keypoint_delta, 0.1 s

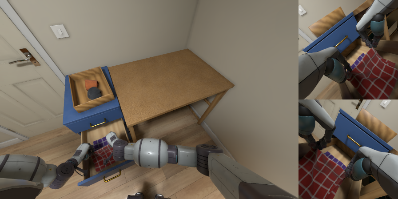R -261 853 270, -9 99 13, -59 -16 79, 0, tips 18 53 153, 26 67 155, 6 60 154. L -412 851 197, -2 99 15, 5 15 -99, 0, tips 22 -53 151, 31 -69 154, 6 -65 152. Base. Head 3 52. Camera 1493, 0 78 62, 100 0 0

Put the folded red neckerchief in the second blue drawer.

R496511510498500505498499505t506527489i503479491m501492496 L494512510500500505500500505t502481492i499516493m500504498 B500500500
